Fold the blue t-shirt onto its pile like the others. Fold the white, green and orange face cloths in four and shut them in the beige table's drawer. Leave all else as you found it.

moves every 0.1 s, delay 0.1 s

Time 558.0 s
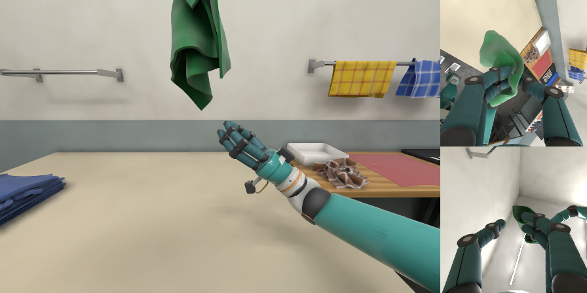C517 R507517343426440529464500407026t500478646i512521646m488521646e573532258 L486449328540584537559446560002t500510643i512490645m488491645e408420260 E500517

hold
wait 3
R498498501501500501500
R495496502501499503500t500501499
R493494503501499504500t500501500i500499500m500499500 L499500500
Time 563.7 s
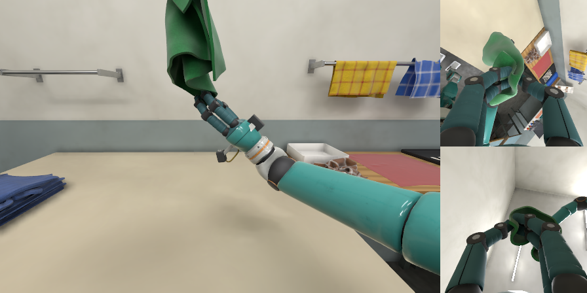C517 R494500348427435523470500405000t500494643i512506644m488507645e561523267 L482451328542584535557446562002t500510643i512490645m488491645e405421259 E500517

R507493496497498488500 L484508500497499497500
R507493495497498488500 L484508500496499497500
R507494495497498488500 L485509501496500497500m500517491
R507493495497498488500 L486510501496499498500
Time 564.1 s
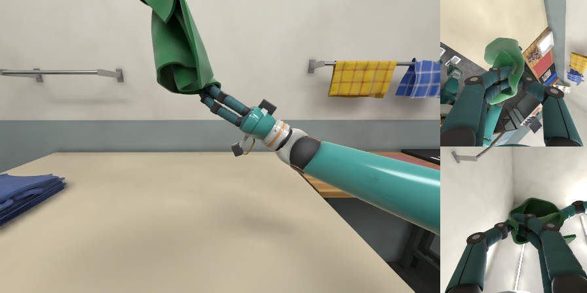C517 R497497346416451523473501404000t500494643i512506644m488507645e576523265 L475455328545584531554447566002t500510643i512490645m488491645e399425258 E500517

R507492495497498488500m500481490 L488510501496499498500
R508493495497498488500 L489510500497499497500
R508493495497498488500 L490510500497499497500
R507492495497498488500 L492511500496499497500
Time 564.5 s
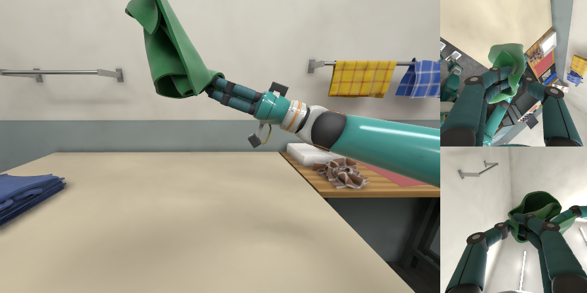C517 R500495344408468523475501403000t500494643i512506644m488507645e590516265 L470459328548583527551448569002t500510643i512490645m488491645e395428257 E500517

R507492495497498488500 L494511501496499497500
R507492495497498488500 L495511501496499497500
R507492494497498488500 L497511500495498497500
R508492494498498488500 L497512499495498496500
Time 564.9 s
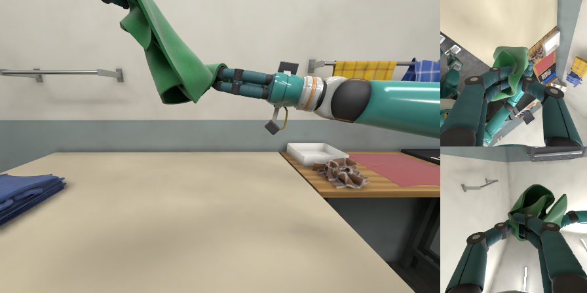C517 R503492341403486522478500402000t500494643i512506644m488507645e600504267 L467464328551583523547450573002t500510643i512490645m488491645e393431257 E500517

R508492493498498488500 L497513499495498496500
R508492493498498488500 L497513499495498496500
R508492493498497488500 L497513498495499496500e496504499
R509491493498497488500 L498514498495499496500
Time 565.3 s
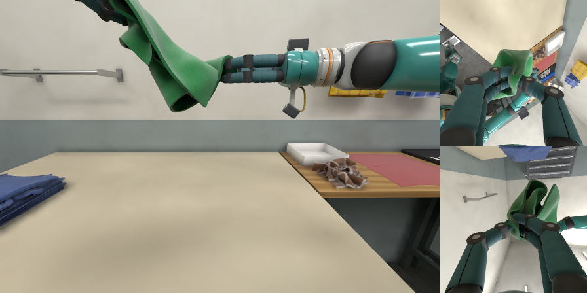C517 R506488338402505519481501402000t500494643i512506644m488507645e608490267 L466470327556581518542454578002t500510643i512491645m488491645e391435257 E500517

R509492493498498488500 L498515497495498497500
R508491492498498488500 L498515497495498497500
R507492492498498487500 L498514498495498496500
R506492492498498487500 L498515498494498496500
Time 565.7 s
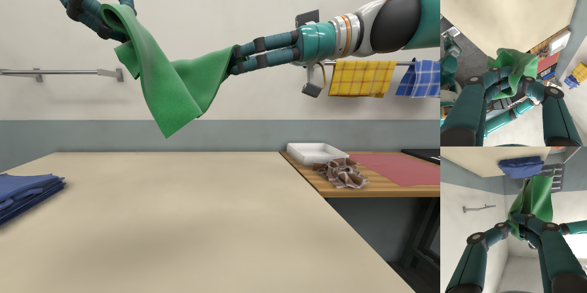C517 R510485335404523515484501401000t500494643i512506644m488507645e612475267 L465476326559579514538458582002t500510643i512491645m488491645e389437257 E500517

R506492493498498488500 L498514497494498496500
R506493493498498488500 L499514497495498496500
R505494493498498487500 L500514498495498496500
R504494494500499487500 L500513498495499496500
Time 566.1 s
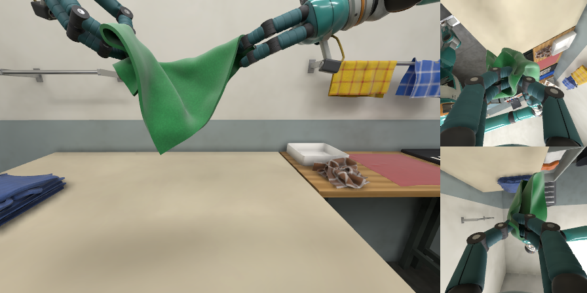C517 R513482331409541512487500401000t500494643i512506644m488507645e613463266 L465482325564577509533462587002t500510643i512491645m488491645e387441257 E500517

R503494494502500488500 L500512498495498496500
R503494494503499488500 L502512498495498496500
R503494494503499488500 L503512498495498496500
R502495494503500488500 L505512499495498496500
